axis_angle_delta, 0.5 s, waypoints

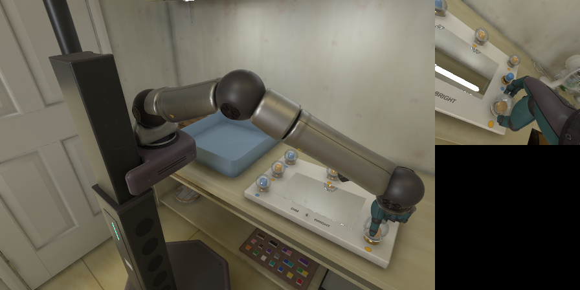R 291 -618 90, 0 0 -100, 100 -8 0, 47, tips 14 15 124, 23 77 126, 6 77 125, -10 42 56, -22 42 51. Base. Camera -302 -609 606, 63 60 -49, 66 -75 -5

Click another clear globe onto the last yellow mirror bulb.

position: 0.0 -0.1 -1.0; rotation: -0.95 0.30 0.01 0.5; gripper: 3.3; thumb: 0.3 3.2 -0.8; index: -0.2 -1.7 -0.3; middle: 0.1 -1.6 -0.5; ring: 0.0 0.0 0.0; little: 0.0 0.0 0.0
base: 0.0 0.1 0.0
